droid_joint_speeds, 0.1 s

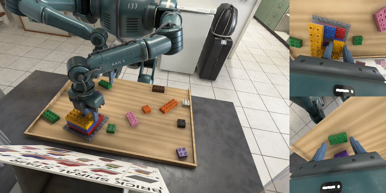R joints 103 17 -110 122 -87 70 -63, 302 -20 59, 0 0 -100, 25 97 0, 74. L joints 96 10 -106 65 102 -80 43, 548 42 74, -1 0 -100, 18 98 0, 31. Torso joints 253. Base. Camera 872 296 549, -71 -13 -69, -25 96 8

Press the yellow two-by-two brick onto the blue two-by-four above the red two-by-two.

[0.00, 0.00, 0.00, -0.01, 0.01, 0.00, -0.02, 0.33, -0.04, -0.04, -0.02, -0.05, -0.02, 0.00, -0.01, 0.84, -0.003, 0.000, 0.000, 0.00]
